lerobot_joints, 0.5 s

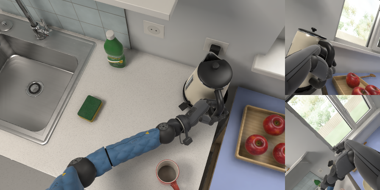R joints 68 35 -29 122 -107 59 -79, 439 -37 564, -11 98 -16, 99 10 -1, 96, tips 17 -13 122, 29 106 124, 6 107 125, -18 107 121. L joints 27 31 -17 66 -28 -6 117, 696 404 132, 79 -42 -44, -59 -69 -41, 0, tips 15 -42 119, 24 -57 122, 6 -53 121, -13 -57 121. Torso joints 506. Camera 348 194 1114, 12 38 -92, 91 -41 -5
{"right_j1.pos": 67.6, "right_j2.pos": 35.4, "right_j3.pos": -29.3, "right_j4.pos": 122.5, "right_j5.pos": -106.7, "right_j6.pos": 59.5, "right_j7.pos": -79.0, "right_grip.pos": 100, "right_thumb_x.pos": 16.8, "right_thumb_y.pos": -12.7, "right_thumb_z.pos": 121.9, "right_index_x.pos": 29.1, "right_index_y.pos": 105.9, "right_index_z.pos": 123.5, "right_middle_x.pos": 5.6, "right_middle_y.pos": 107.0, "right_middle_z.pos": 124.6, "right_ring_x.pos": -18.0, "right_ring_y.pos": 106.8, "right_ring_z.pos": 121.1, "left_j1.pos": 27.5, "left_j2.pos": 31.1, "left_j3.pos": -16.6, "left_j4.pos": 65.9, "left_j5.pos": -28.0, "left_j6.pos": -5.8, "left_j7.pos": 116.5, "left_grip.pos": 0, "left_thumb_x.pos": 15.1, "left_thumb_y.pos": -42.5, "left_thumb_z.pos": 119.3, "left_index_x.pos": 24.4, "left_index_y.pos": -56.8, "left_index_z.pos": 122.3, "left_middle_x.pos": 5.6, "left_middle_y.pos": -53.1, "left_middle_z.pos": 120.9, "left_ring_x.pos": -13.5, "left_ring_y.pos": -57.2, "left_ring_z.pos": 120.9, "t1.pos": 505.6}

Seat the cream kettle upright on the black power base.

{"right_j1.pos": 67.6, "right_j2.pos": 35.6, "right_j3.pos": -29.2, "right_j4.pos": 122.8, "right_j5.pos": -106.7, "right_j6.pos": 59.5, "right_j7.pos": -78.9, "right_grip.pos": 100, "right_thumb_x.pos": 16.8, "right_thumb_y.pos": -12.7, "right_thumb_z.pos": 121.9, "right_index_x.pos": 29.1, "right_index_y.pos": 105.9, "right_index_z.pos": 123.5, "right_middle_x.pos": 5.6, "right_middle_y.pos": 107.0, "right_middle_z.pos": 124.6, "right_ring_x.pos": -18.0, "right_ring_y.pos": 106.8, "right_ring_z.pos": 121.1, "left_j1.pos": 26.3, "left_j2.pos": 37.5, "left_j3.pos": -20.9, "left_j4.pos": 76.2, "left_j5.pos": -22.8, "left_j6.pos": -13.2, "left_j7.pos": 116.7, "left_grip.pos": 0, "left_thumb_x.pos": 15.8, "left_thumb_y.pos": -65.2, "left_thumb_z.pos": 107.5, "left_index_x.pos": 23.4, "left_index_y.pos": -45.6, "left_index_z.pos": 118.2, "left_middle_x.pos": 5.6, "left_middle_y.pos": -53.5, "left_middle_z.pos": 120.4, "left_ring_x.pos": -13.7, "left_ring_y.pos": -57.4, "left_ring_z.pos": 120.9, "t1.pos": 505.9}
